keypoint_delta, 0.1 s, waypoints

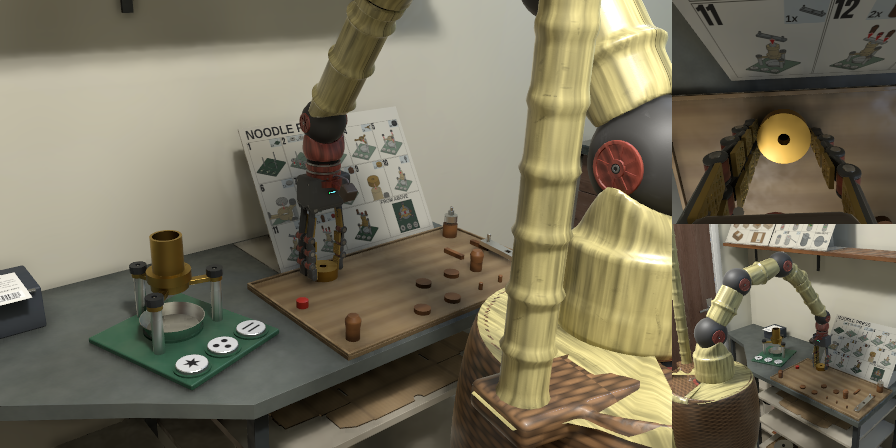R -19 536 1202, 0 100 0, 80 0 60, 56. Base. Camera 1372, 0 35 94, 100 -1 0

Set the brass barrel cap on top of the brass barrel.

R481474471522500491479500508 B500500500
